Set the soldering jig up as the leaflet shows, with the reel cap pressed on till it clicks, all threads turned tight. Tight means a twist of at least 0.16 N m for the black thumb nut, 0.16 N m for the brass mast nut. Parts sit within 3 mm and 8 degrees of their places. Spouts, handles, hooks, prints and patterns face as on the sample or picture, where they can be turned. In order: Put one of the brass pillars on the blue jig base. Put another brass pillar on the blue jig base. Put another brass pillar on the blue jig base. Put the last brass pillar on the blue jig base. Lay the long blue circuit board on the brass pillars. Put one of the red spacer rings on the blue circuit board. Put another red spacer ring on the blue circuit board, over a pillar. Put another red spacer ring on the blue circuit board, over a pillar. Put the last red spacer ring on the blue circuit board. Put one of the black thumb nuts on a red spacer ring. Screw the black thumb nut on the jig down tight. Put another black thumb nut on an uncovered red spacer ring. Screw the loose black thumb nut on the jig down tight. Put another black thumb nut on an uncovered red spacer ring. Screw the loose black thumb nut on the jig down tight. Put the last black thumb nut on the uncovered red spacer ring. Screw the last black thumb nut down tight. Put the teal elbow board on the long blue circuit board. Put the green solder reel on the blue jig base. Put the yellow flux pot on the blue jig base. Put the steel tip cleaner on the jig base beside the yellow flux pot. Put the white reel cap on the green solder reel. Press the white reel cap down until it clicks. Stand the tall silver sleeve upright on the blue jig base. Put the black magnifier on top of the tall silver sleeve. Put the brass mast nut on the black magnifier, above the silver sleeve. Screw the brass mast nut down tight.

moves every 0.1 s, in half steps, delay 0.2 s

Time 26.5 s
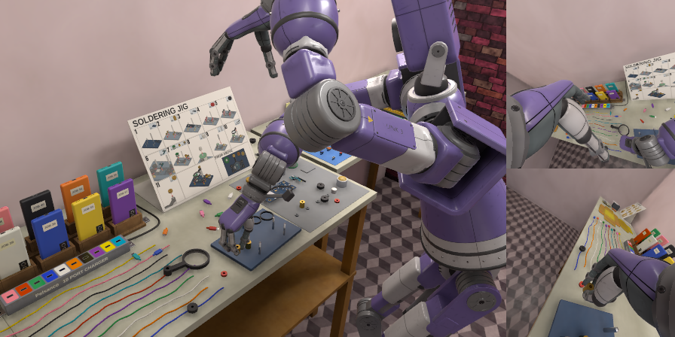C531 R497699485500600500423500437007t515534624i524555626m506556625r490542557e544638567 L498582489500600500598500482096t515512623i521394624m504394625r487393622e530577422

R552488541500460500500
R541498535500468498500
R529510525500478498500
R514510512500488498500
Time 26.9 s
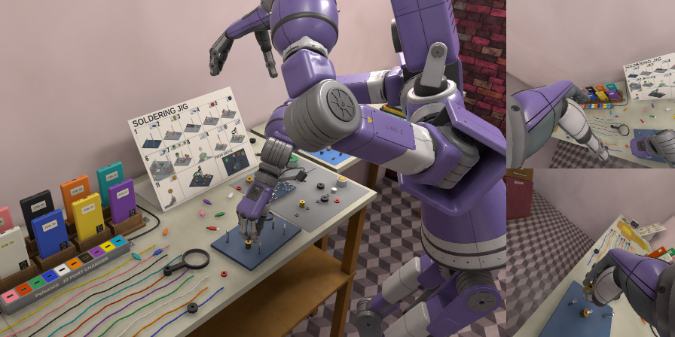C531 R508696495499600500445500416007t515534624i524555626m506556625r490542556e549631583 L499582489500600500598500482096t515512623i521394624m504394625r487393622e530578423

R505504503
hold
hold
R500502502496500501500
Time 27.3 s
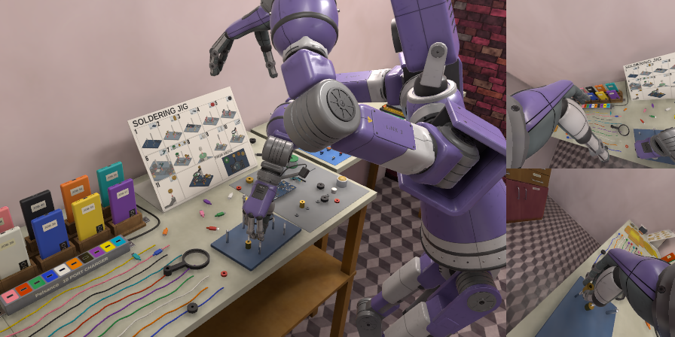C531 R510697496500600500450500414007t515534624i524555626m506556625r490542556e550631584 L498582489500600500598500482096t515512623i521394624m504394625r487393622e530578423

R500508502487500503500
R500512502483500504500
R500512502485500505500
R500510502489500504500
R500510500
